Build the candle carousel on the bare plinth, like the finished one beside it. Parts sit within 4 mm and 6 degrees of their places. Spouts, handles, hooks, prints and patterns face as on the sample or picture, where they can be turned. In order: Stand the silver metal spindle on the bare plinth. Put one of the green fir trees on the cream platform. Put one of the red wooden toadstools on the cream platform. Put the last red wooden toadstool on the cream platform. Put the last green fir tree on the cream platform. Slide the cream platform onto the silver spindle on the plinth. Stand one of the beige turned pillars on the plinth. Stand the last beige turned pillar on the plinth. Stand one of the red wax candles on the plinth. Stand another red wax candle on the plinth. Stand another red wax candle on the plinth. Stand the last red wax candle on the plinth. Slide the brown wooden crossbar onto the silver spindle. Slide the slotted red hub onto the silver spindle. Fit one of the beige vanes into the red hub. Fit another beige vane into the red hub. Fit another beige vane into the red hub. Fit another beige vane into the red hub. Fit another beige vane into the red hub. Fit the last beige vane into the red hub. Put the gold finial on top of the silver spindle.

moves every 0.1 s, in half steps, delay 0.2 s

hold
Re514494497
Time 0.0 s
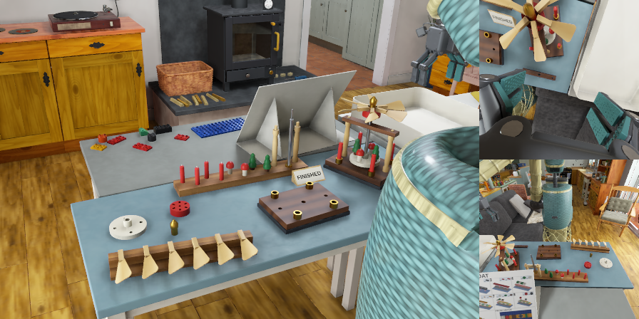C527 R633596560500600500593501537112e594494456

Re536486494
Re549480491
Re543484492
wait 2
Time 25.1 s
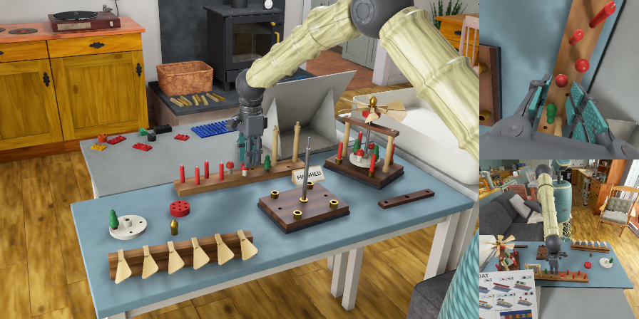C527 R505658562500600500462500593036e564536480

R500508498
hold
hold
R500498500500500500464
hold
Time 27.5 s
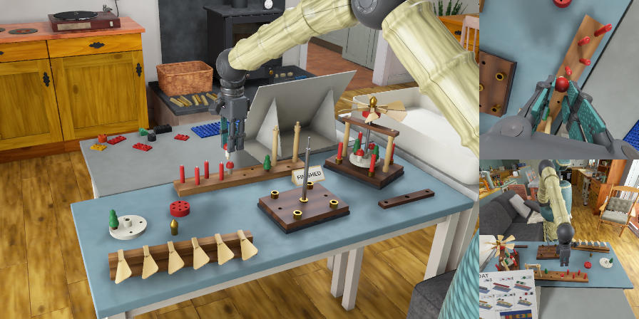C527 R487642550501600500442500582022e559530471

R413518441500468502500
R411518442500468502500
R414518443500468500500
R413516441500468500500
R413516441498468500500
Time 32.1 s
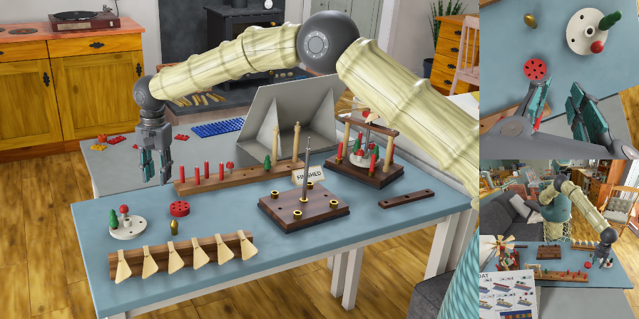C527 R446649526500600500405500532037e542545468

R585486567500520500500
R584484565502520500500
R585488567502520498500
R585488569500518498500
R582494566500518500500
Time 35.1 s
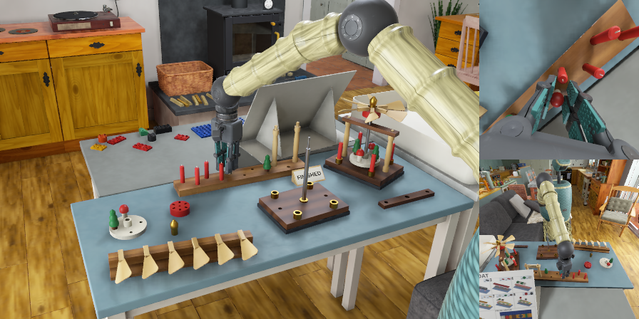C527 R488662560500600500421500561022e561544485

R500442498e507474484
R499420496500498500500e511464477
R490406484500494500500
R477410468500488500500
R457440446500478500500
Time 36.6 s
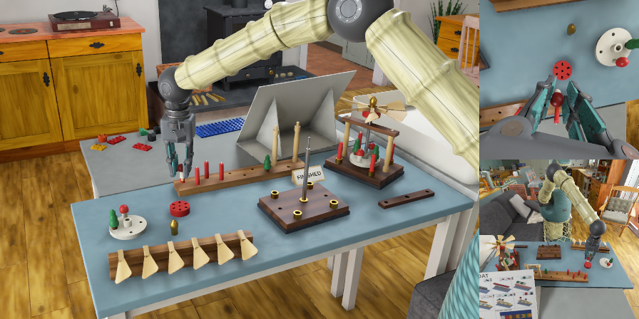C527 R455646516500600501400500505022e549534464

R437522418500466500500
R437522418500466502500
R439526417498468502500
R445528426498472500500
R454530441500476500500
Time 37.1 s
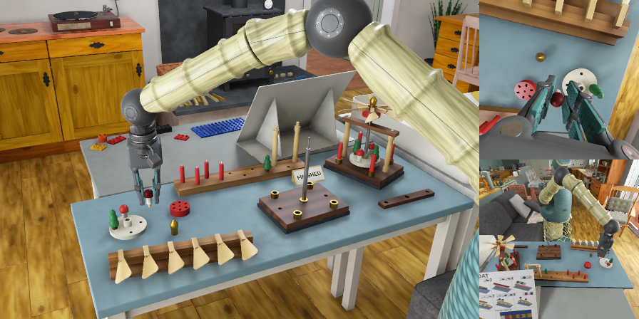C527 R436653491500600500404500471022e538540457

R474530465500486500500
R491524488
R500516500
hold
hold
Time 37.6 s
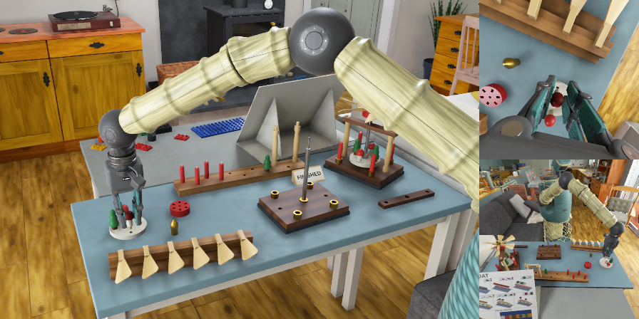C527 R431660485500600500407500462022e533546455

hold
hold
R500500500500498500500
hold
hold
R502504500e496498493
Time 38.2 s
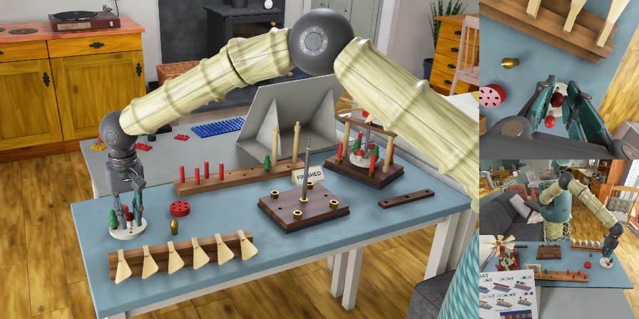C527 R431660485500600500408500462022e533546455

R502510498
R500512498
R500512500
R500516502
R500522500
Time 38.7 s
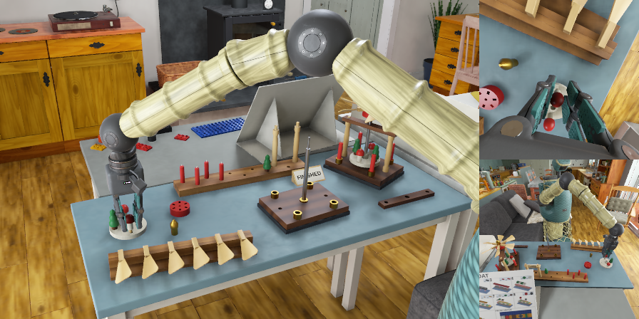C527 R431662485500600500408500462022e532547454

R500526500
R500526500
R500526500
hold
hold
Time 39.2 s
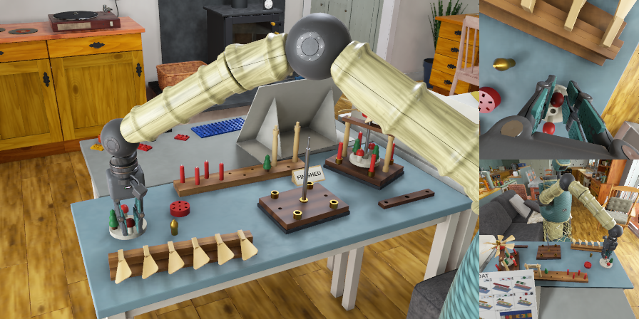C527 R431664485500600500408500462022e531548455

R500514500
R500504500498500500511
R500502500
hold
hold
R502496500
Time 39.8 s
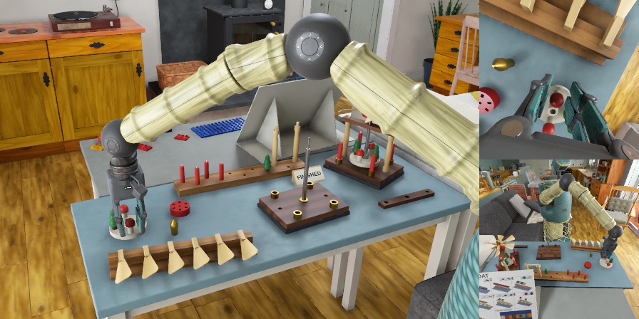C527 R431665485500600500408500462033e531548455

R502486500
R502470500500502500500
R507446505500508500500
R515432513500516500500
R523442521500526500500
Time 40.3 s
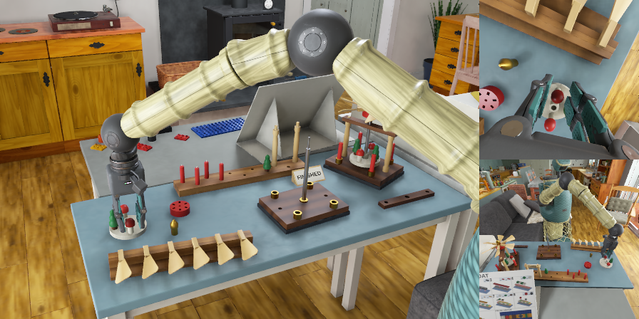C527 R432658485500600500407499464033e534544454

R530462526500534500500
R533482529500536498500
R533490529500536498500
R535496529500538500500
R533496529500538500500
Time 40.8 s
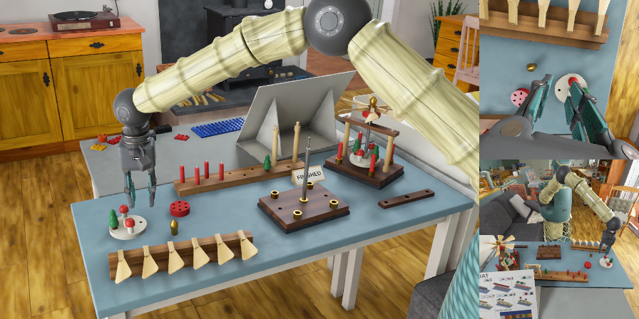C527 R441649493500600500400500498033e539536454

R534498531502538500500
R534500531502538500500
R535498529500536500500e507486492
R535498529500536500500
R533498529500538500500
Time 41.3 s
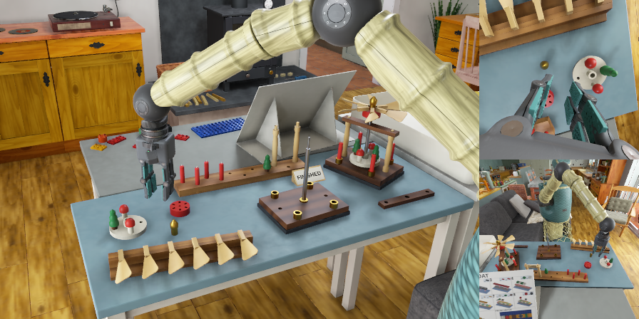C527 R449648501500600500405500530033e543532453

R533500529500538500500
R535498529500536500500
R535496529500536498500
R533498529500538498500
R534500531502538500500
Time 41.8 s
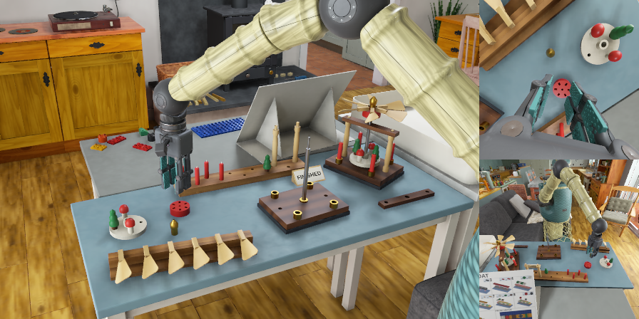C527 R459648509500600500422500562033e545529453

R533498529502536500500
R533496529500536500500
R533500529500538500500
R535500529500538500500
R535498529500536500500e498496492
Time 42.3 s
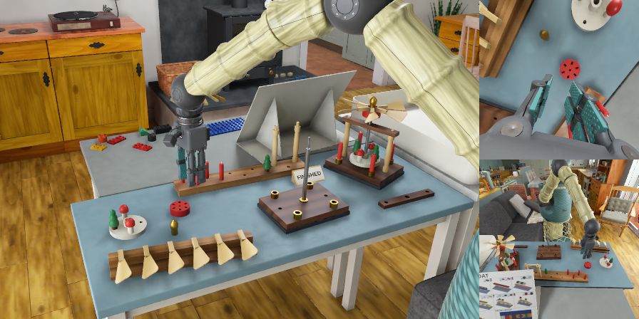C527 R468648518500600500449500586033e547527452

R533496529500536500500e496498493
R533498529502538500500e499498496
R533498529502538498500
R535498529500538498500
R533498529500536500500
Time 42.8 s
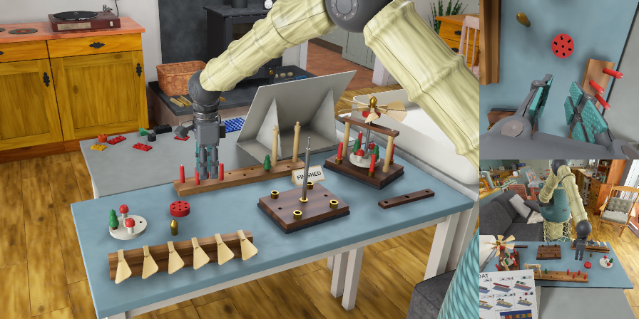C527 R478647527500600500486500599033e547526451

R533498529500536500500
R535498529500538500500
R533498529500538500500
R534498531502536500500
R533498529502536500500
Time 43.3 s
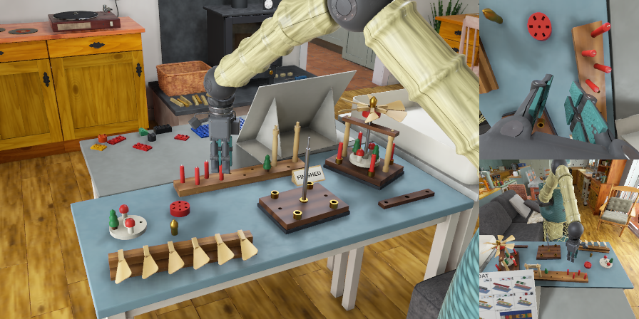C527 R487647535500600499519500598033e548526453

R533498528500538500500e494506499
R535498529500538500500
R533500529500536500500
R533500529500536500500
R535498529500538498500
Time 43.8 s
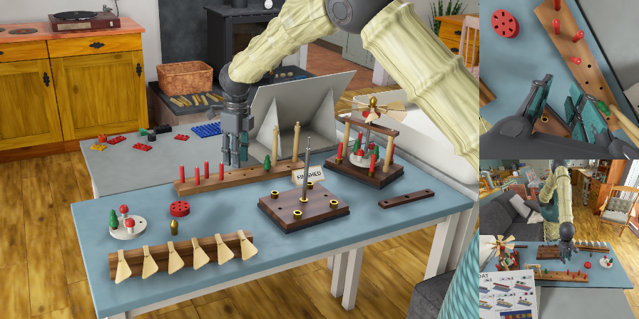C527 R497647544500600500555500583033e548527454

R535498529500538500500
R533498529502538500500
R533498529502536500500
R533498529500536500500
R535498529500538500500
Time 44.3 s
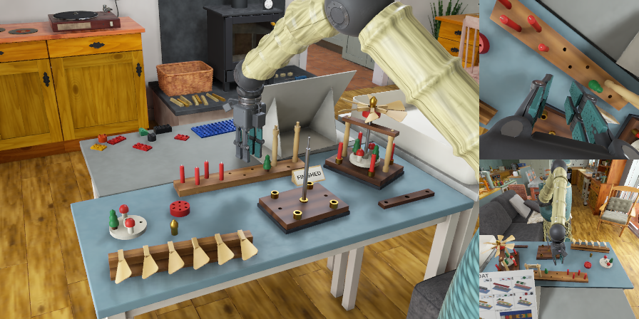C527 R506647552500600500579500561033e547529456

R535498529500538500500e491512506
R533498529500536500500
R533500529500536500500
R533506529500536500500
R530512526500534500500
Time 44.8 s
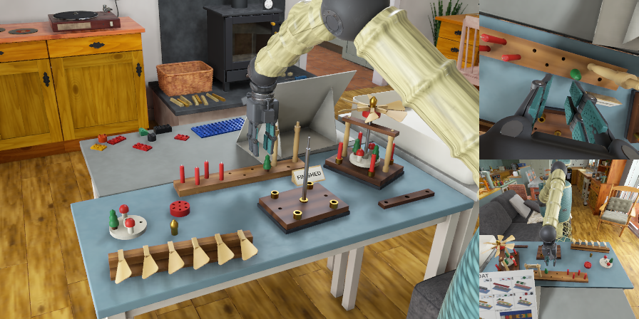C527 R515646560500600499596500529033e547532459

R518520516502522498500
R507524505
R502516500500502500500
hold
hold
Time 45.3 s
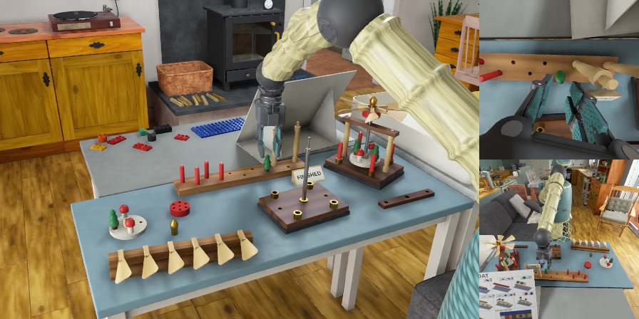C527 R520651564500600499599500512033e546535462

hold
hold
hold
R498508498
R498518498
R498532500
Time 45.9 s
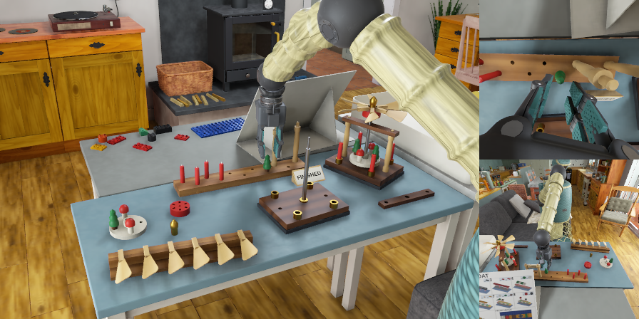C527 R520651564500600499599500512033e546536462

R500538500
R500534498
R500522498
hold
R502502500
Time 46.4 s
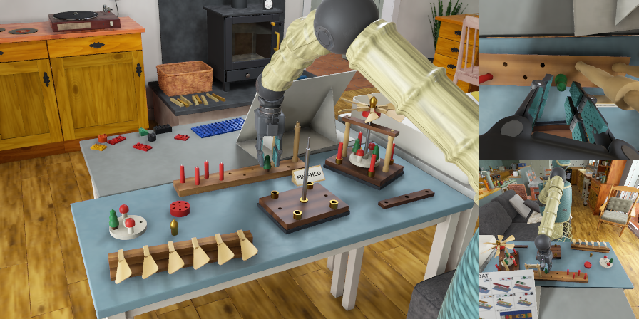C527 R519660564500600499599500512033e545539465

R500500500500500500467
hold
hold
hold
hold
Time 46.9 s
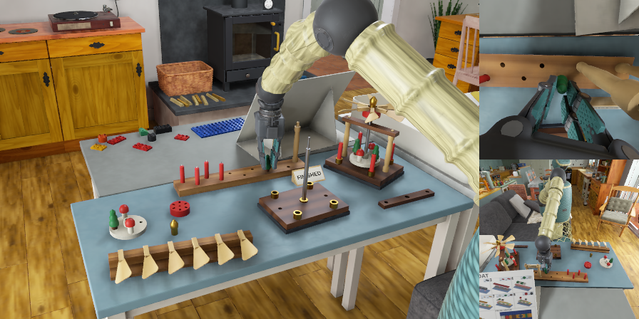C527 R519661564500600499599500512018e545539465

hold
R500486500
R500470498500498500500e499490488
R494448493500494500500
R482434485502490500500
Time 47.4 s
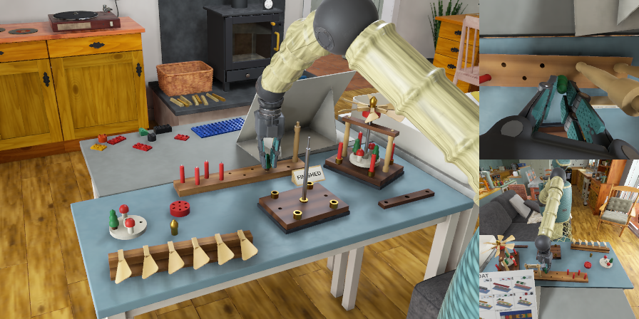C527 R519656564500600499599500513018e545538464

R465448473500480500500
R451476462500470500500
R444496459500464500500
R443504457500464500500
R445504455500464500500e485498477
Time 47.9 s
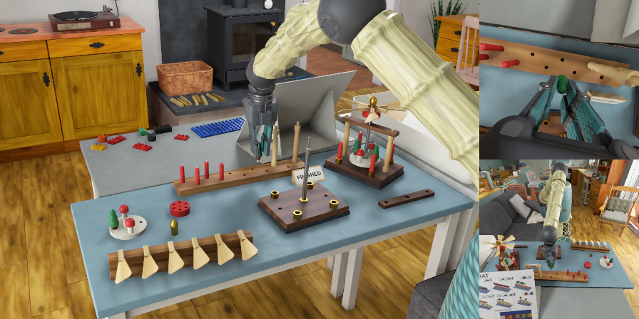C527 R509648556500600500594500535018e545532457

R443504455500464500500
R443504455498464500500
R443502457498464500500
R443502457500464500500
R443504457500464500500
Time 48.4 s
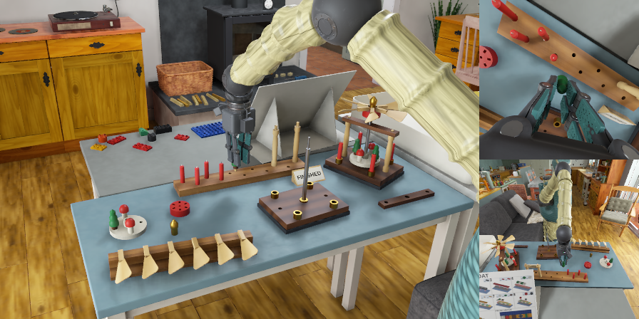C527 R494649544500600499576500565018e541532451

R443504455500464502500e488502482
R445504457500464502500
R443504457500464500500
R443504457500464500500
R445506457498464500500
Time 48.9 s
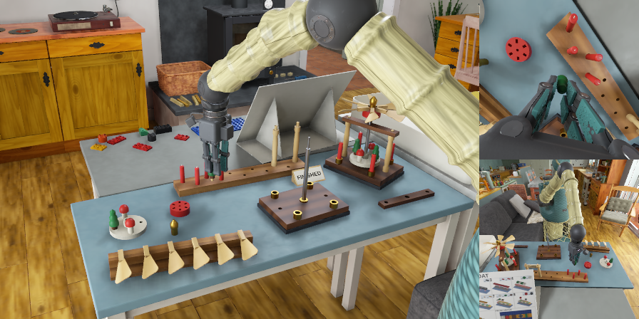C527 R478650532500600500550500587018e538533447

R443504457498466500500
R443504457500466500500
R443504455500464502500e484510483
R445504455500464502500
R445504455500464500500
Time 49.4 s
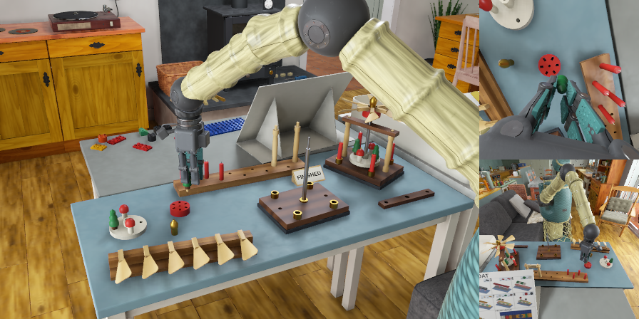C527 R462651520500600500517500599018e534535443

R443504457500464500500
R443506457498464500500
R443504457500464500500
R445506457500464502500
R448512458500466500500
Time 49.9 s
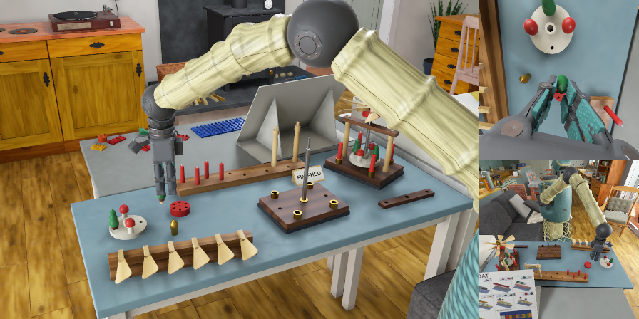C527 R447653508501600500482500598018e530540441

R455516465498472500500
R473522479498484502500
R490524492500494502500
R498514498
R500506500
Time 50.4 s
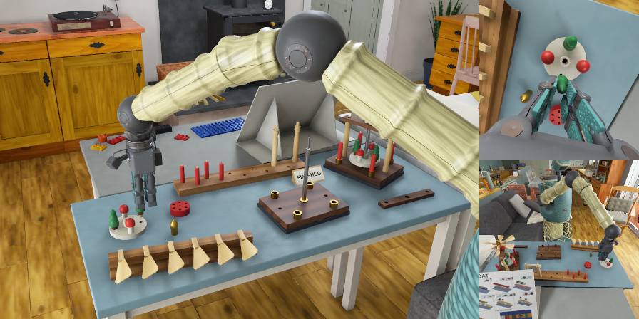C527 R437658501500600500462500593018e526545441

hold
hold
hold
R500504498
R502508498
R502512500
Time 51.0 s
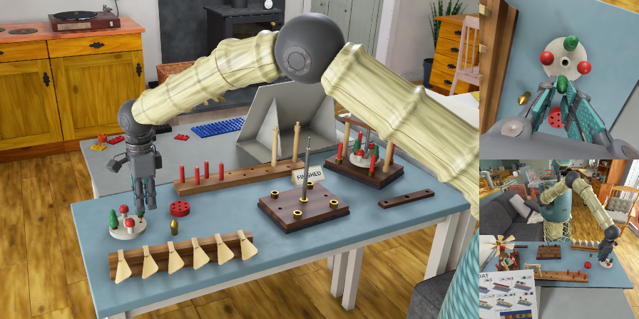C527 R437659501500600500462500593018e526546441

R500514500
R500518500e489512498
R500522500
R500530500
R500536500
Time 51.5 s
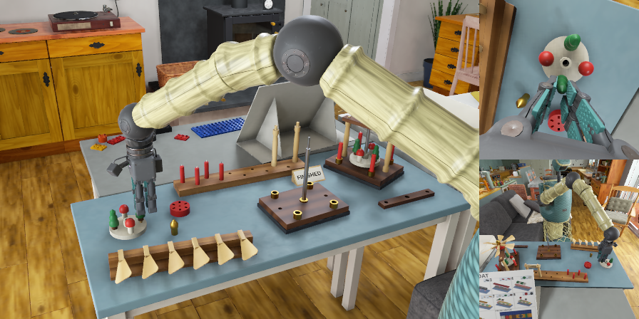C527 R437661501499600500462500593018e525547441

R500534500
hold
hold
R500514500
R500504500501500496511
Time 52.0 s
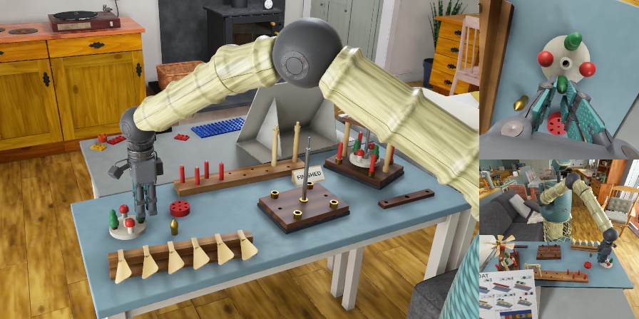C527 R437663501499600500462500593018e525548442

R500502500
hold
hold
R500494500
R500486500
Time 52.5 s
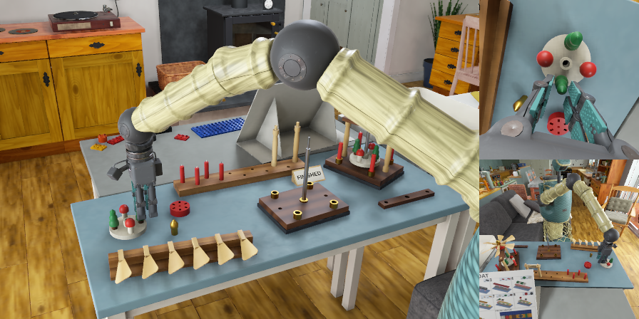C527 R437663501501600500462500593029e524548441

R500472500498498502500
R497452497497494507500
R493442495495490513500
R488456492490486519500
R484476491487482523540
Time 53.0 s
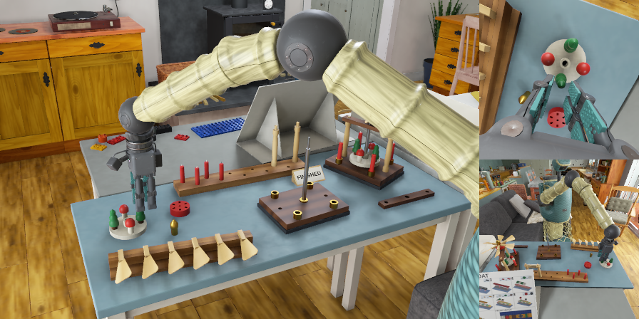C527 R436654500495600498458500591029e529542443

R480490492485480526540
R481492490483480526540
R483494489483480526540
R482496492481478527538
R481496490481478525500e537524574
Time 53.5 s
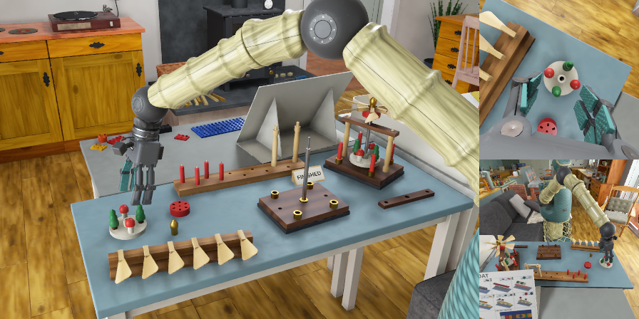C527 R431650498474595482442500582085e540539458

R481496490479480523500e532532569
R483496487479480523500
R483496489478478521500
R484502491476480520500
R484510491478482519500
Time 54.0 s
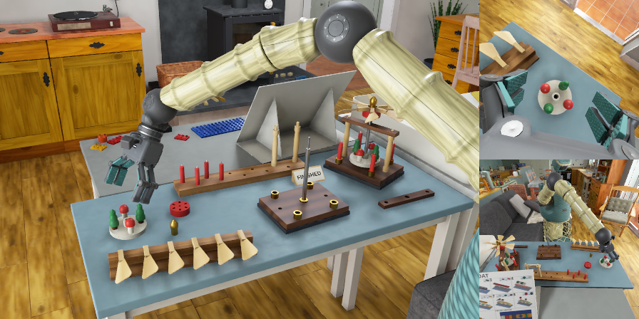C527 R426648495461582458427500568108e548548477

R490520494487488513500
R498524498
R499514496
hold
hold
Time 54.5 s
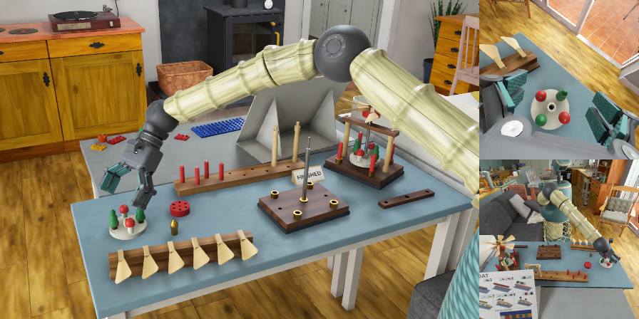C527 R424652493458573446421500561108e550558485

hold
R500512500
R500526500
R500542500
R500552500
R502552500
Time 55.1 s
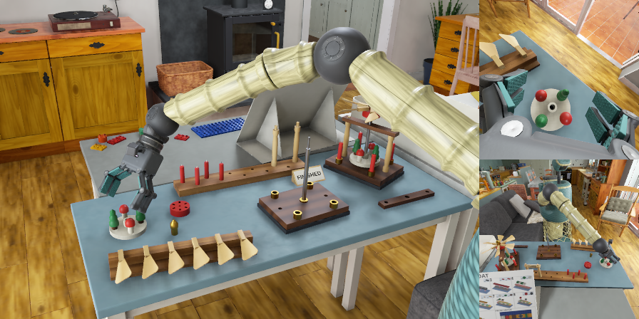C527 R424656494458573447421500561108e549562486

R502550500
R500540500
R500528498
R500514498
hold
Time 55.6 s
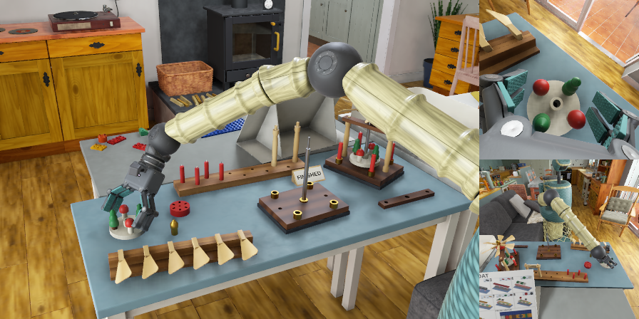C527 R424669494458573446421500561108e547569488

hold
R500498500500500500460
R500500500500500500460
R500500500500500500460
R500500500500500500460
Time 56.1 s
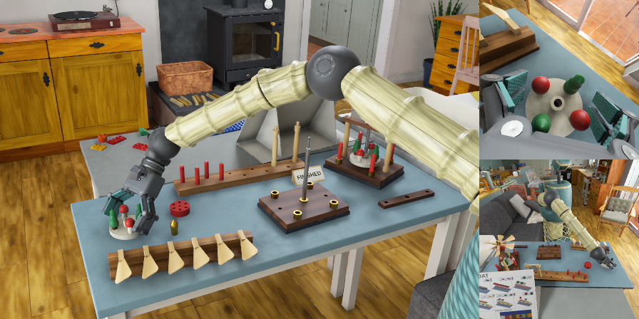C527 R424670494458573446421500561094e547569488

R497504497500500500490
R500502498500500500490
R500502498500500500490
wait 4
R500490500e499492494
R504476501e505480495
